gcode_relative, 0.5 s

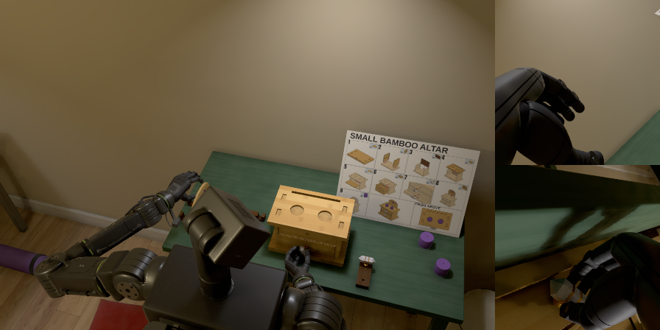R 466 -98 47, 99 -10 7, 12 84 -52, 13, tips 11 26 104, 19 51 105, 4 51 105, -11 48 102, -23 49 92. L 510 271 205, 66 -24 -71, -67 24 -70, 43, tips 12 -11 104, 18 -67 105, 3 -67 105, -10 -67 102, -24 -69 92. Base. Camera -415 -268 1342, 66 25 -70, 30 -95 -6

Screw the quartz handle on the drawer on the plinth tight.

T1 G91 G1 X0.9 Y-0.3 Z-0.3 A55.2 B0.0 C-0.2 S0.0
T1 M100 (thumb) 1.3 0.9 -0.2
T1 M100 (ring) -0.1 -1.2 0.3
T2 G91 G1 X0.0 Y0.0 Z0.0 A0.0 B0.0 C0.0 S43.2
